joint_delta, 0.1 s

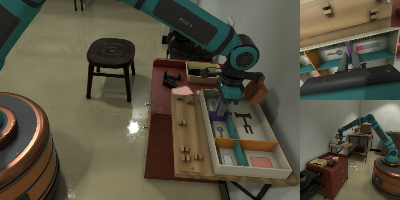R joints 1 35 80 0 64 -1, 958 -11 673, 0 0 -100, 0 100 0, 13. Base. Camera 691 -646 1209, 3 78 -63, 100 3 8

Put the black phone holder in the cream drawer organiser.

R492485486500530488500 B500500500
